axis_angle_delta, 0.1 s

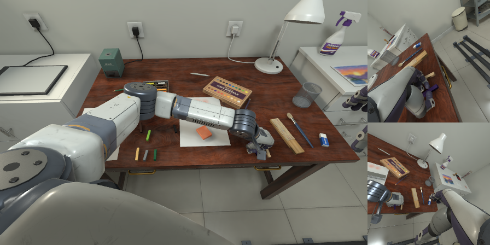R 449 -168 1080, 0 0 -100, 100 0 0, 96, tips 15 -12 123, 21 106 124, 4 106 125, -13 107 122, -28 104 102. L 528 -73 752, 2 -2 -100, -64 76 -3, 0, tips 17 -35 106, 19 -56 107, 6 -43 73, -10 -41 65, -21 -39 59. Base. Camera 117 36 1324, 55 30 -78, 47 -88 0

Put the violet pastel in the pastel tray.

left position: 0.1 0.5 2.0; rotation: 0.01 0.01 1.00 0.7; thumb: 0.0 -0.3 -0.1; index: 0.0 0.2 -0.1; middle: 0.0 0.0 -0.2; ring: 0.0 0.0 -0.3; little: 0.1 0.0 -0.3
base: 0.0 0.0 0.0
